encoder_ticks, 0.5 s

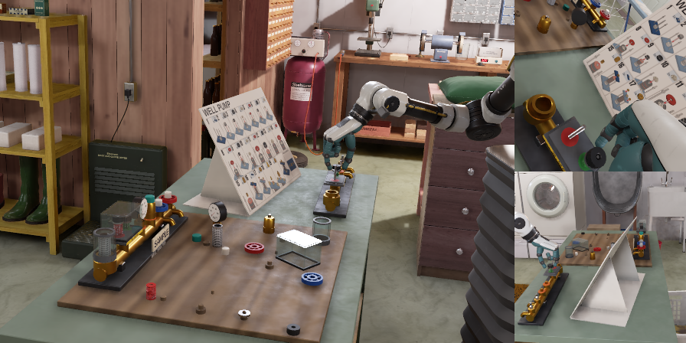R joints 0 49 112 48 -68 5, 446 -395 990, -1 -1 -100, 98 21 -1, 17, tips 14 25 124, 15 68 125, 7 44 73, -10 39 65, -21 40 58. Torso joints 446. Base. Camera 732 1382 1482, -3 -96 -28, -100 2 4
2045,2605,3322,2589,1279,2101,17,14,25,124,15,68,125,7,44,73,-10,39,65,-21,40,58,446,0,0,2048

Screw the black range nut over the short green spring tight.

2258,2575,3083,2946,1015,1386,16,14,25,124,15,68,125,7,44,74,-10,40,65,-21,39,59,446,0,0,2048
